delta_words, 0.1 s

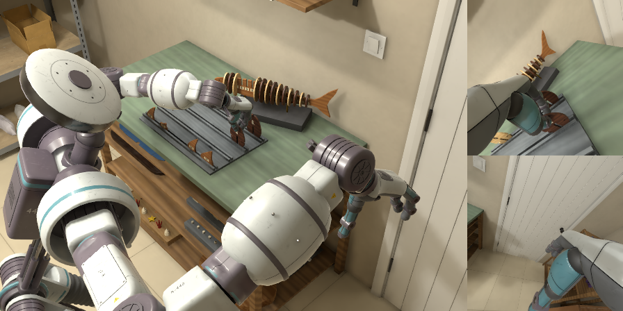R 270 844 762, 0 100 0, 91 0 41, 119, tips 21 -14 152, 30 130 154, 6 130 155. L -15 1247 1615, -7 98 17, -76 6 -65, 1, tips 22 -45 153, 30 -67 154, 6 -67 155. Base. Camera 1360, -2 65 76, 100 3 0

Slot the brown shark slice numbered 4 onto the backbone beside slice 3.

R right 0 L up 14 away 1 tipaway 0 close 1t502485495i500507497m500507497 B500500500
